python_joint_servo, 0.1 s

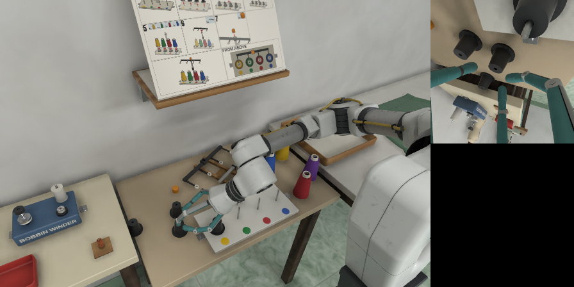R joints 66 17 -92 110 -145 55 132, 421 240 68, 35 60 -72, -87 50 0, 40, tips 0 -53 199, 11 6 200, -12 7 199. Torso joints 346. Camera -61 409 787, 68 -38 -63, -48 -88 2
arm.servo_j([1.148, 0.300, -1.600, 1.926, -2.537, 0.959, 2.312])
arm.gripper.move(0.040)
arm.move_thumb(0.000, -0.053, 0.199)
arm.move_index(0.011, 0.006, 0.200)
arm.move_middle(-0.012, 0.007, 0.199)
torso.move(0.346)

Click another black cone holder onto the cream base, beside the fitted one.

arm.servo_j([1.123, 0.283, -1.613, 1.876, -2.559, 0.926, 2.301])
arm.gripper.move(0.032)
arm.move_thumb(0.000, -0.048, 0.199)
arm.move_index(0.007, 0.004, 0.200)
arm.move_middle(-0.008, 0.005, 0.199)
